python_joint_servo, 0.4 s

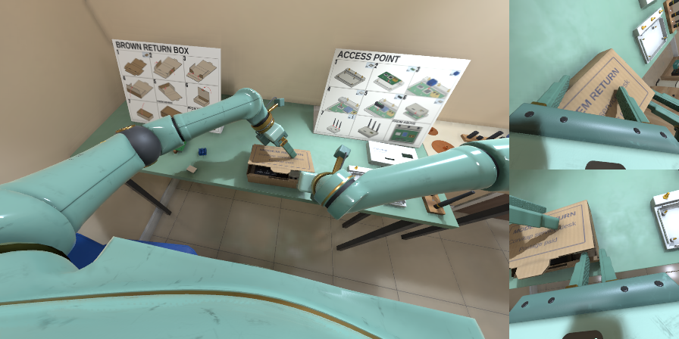R joints 93 31 -119 132 59 -98 -34, 423 -107 902, 61 4 -79, 2 -100 -4, 18. L joints 66 19 -68 76 105 -75 -160, 534 -17 891, 1 -61 -79, -73 -55 41, 83. Torso joints 329. Base. Camera 138 14 1352, 53 10 -84, 19 -98 0
right.servo_j([1.630, 0.535, -2.070, 2.304, 1.030, -1.719, -0.599])
right.gripper.move(0.018)
left.servo_j([1.153, 0.332, -1.194, 1.332, 1.826, -1.303, -2.791])
left.gripper.move(0.083)
torso.move(0.329)
base.move(0.000, 0.000, 0.000)

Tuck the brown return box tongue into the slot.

right.servo_j([1.663, 0.603, -1.957, 2.297, 1.231, -1.427, -0.834])
left.servo_j([1.125, 0.320, -1.194, 1.299, 1.803, -1.281, -2.831])
